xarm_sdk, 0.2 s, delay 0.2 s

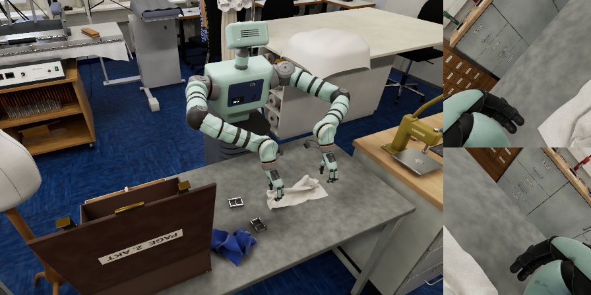R 591 -84 80, -9 -1 -100, 100 2 -9, 40, tips 12 13 104, 18 65 105, 3 65 105. L 588 169 81, -9 0 -100, -100 -2 9, 40, tips 13 -13 104, 18 -65 105, 3 -66 105. Base. Camera 1271 -568 935, -74 28 -61, 36 93 -2
right.set_servo_cartesian([591.1, -84.5, 80.2, -174.6, 0.3, 91.2])
right.set_gripper_position(421)
right.move_thumb(12.0, 12.8, 104.3)
right.move_index(17.9, 65.2, 105.2)
right.move_middle(3.3, 65.4, 105.1)
left.set_servo_cartesian([588.4, 168.6, 81.2, 174.6, 0.2, -88.8])
left.set_gripper_position(420)
left.move_thumb(12.6, -13.1, 104.5)
left.move_index(17.9, -65.4, 105.1)
left.move_middle(3.1, -65.6, 105.3)
base.move(0.0, 0.0, 0.0)

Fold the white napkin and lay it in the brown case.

right.set_servo_cartesian([609.3, -109.3, 86.7, -169.6, 0.1, 91.3])
right.set_gripper_position(422)
right.move_thumb(12.2, 12.7, 104.2)
right.move_index(17.9, 65.4, 105.2)
right.move_middle(3.3, 65.5, 105.0)
left.set_servo_cartesian([605.5, 189.4, 86.7, 170.0, 0.3, -88.9])
left.set_gripper_position(423)
left.move_thumb(12.8, -12.8, 104.5)
left.move_index(17.9, -65.5, 105.2)
left.move_middle(3.1, -65.7, 105.2)
